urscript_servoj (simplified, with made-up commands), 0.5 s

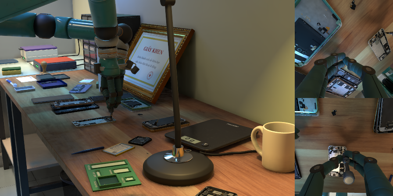R joints 136 49 -118 100 111 -56 151, 510 -96 63, 1 0 -100, 9 -100 0, 4, tips 0 -10 145, 12 9 146, -12 13 145. L joints 105 33 -73 58 -79 91 -91, 563 42 38, -28 -12 -95, -70 -65 29, 0, tips 0 6 145, 12 -4 146, -12 -3 146. Torso joints 381. Base. Camera 71 -1256 391, 43 87 -25, 90 -45 -2
right: servoj([2.3724, 0.8572, -2.0680, 1.7437, 1.9324, -0.9789, 2.6399])
right: rq_move(248)
right: set_thumb([0.000, -0.010, 0.145])
right: set_index([0.012, 0.009, 0.146])
right: set_middle([-0.012, 0.013, 0.145])
left: servoj([1.8387, 0.5843, -1.2765, 1.0185, -1.3724, 1.5876, -1.5886])
left: rq_move(255)
left: set_thumb([0.000, 0.006, 0.145])
left: set_index([0.012, -0.004, 0.146])
left: set_middle([-0.012, -0.003, 0.146])
set_torso([0.381])
set_base([0.000, 0.000, 0.0000])

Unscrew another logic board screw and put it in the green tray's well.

right: servoj([2.3703, 0.8559, -2.0689, 1.7432, 1.9312, -0.9773, 2.6402])
right: rq_move(255)
right: set_thumb([0.000, 0.011, 0.134])
right: set_index([0.012, -0.002, 0.141])
right: set_middle([-0.012, -0.008, 0.135])
left: servoj([1.8386, 0.5837, -1.2766, 1.0174, -1.3724, 1.5877, -1.5892])
left: set_thumb([0.000, 0.004, 0.144])
left: set_index([0.012, -0.002, 0.145])
left: set_middle([-0.012, -0.002, 0.146])
set_base([0.000, 0.000, -0.0001])
